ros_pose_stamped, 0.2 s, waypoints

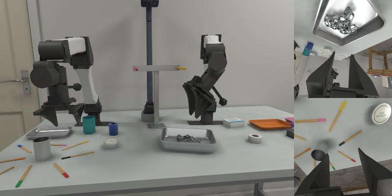R 400 -292 921, -1 2 -100, -5 100 2, 75. L 334 167 929, 17 -62 -77, 96 29 -2, 40. Camera 1043 -10 1131, -98 -1 -19, 0 100 -1
right_pose: {position: {x: 0.4000, y: -0.2923, z: 0.9207}, orientation: {x: 0.024, y: -1.000, z: -0.009, w: 0.002}}
right_gripper: {position: 0.0750}
left_pose: {position: {x: 0.3341, y: 0.1669, z: 0.9288}, orientation: {x: 0.557, y: 0.757, z: -0.211, w: 0.269}}
left_gripper: {position: 0.0397}

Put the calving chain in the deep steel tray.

right_pose: {position: {x: 0.4000, y: -0.2922, z: 0.9207}, orientation: {x: 0.024, y: -1.000, z: -0.009, w: 0.002}}
left_pose: {position: {x: 0.3337, y: 0.1640, z: 0.9492}, orientation: {x: 0.549, y: 0.754, z: -0.225, w: 0.282}}
